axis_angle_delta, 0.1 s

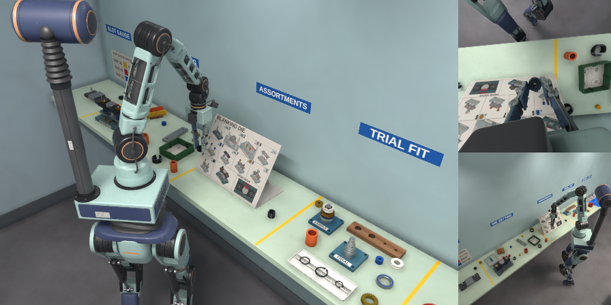R 342 -184 192, 1 0 -100, 51 86 1, 31. Base. Camera -1117 -463 1089, 84 9 -53, 10 -99 0

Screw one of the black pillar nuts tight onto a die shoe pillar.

position: 0.0 0.0 0.0; gripper: 0.0
base: 1.2 1.5 0.0
